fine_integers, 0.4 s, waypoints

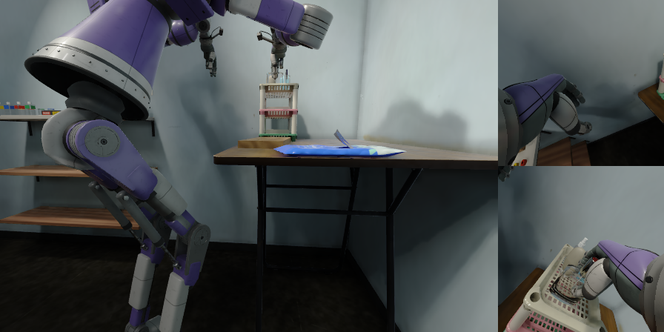R 593 -114 1056, 29 18 -94, 81 48 34, 29, tips 15 22 124, 24 67 125, 6 66 125, -10 43 56. L 525 228 1101, 0 0 -100, -82 -57 0, 43, tips 15 -18 124, 24 -75 125, 6 -76 125, -10 -40 66. Base. Camera -369 -665 806, 80 58 -16, 59 -81 0
59283,-11350,105583,14592,25520,4484,2909,1473,2217,12432,2369,6670,12506,645,6583,12532,-1022,4296,5556,52483,22797,110139,27824,-14535,49,4284,1514,-1780,12429,2353,-7539,12529,618,-7590,12491,-1005,-4048,6590,0,0,0

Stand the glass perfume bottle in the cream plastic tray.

59277,-11349,107639,14592,25521,4487,4324,1473,1687,12431,2372,7586,12513,649,7609,12535,-1022,4196,6056,52486,22794,110153,27825,-14536,52,4333,1544,-1741,12432,2351,-7543,12527,615,-7605,12496,-1004,-4048,6600,-5,6,0
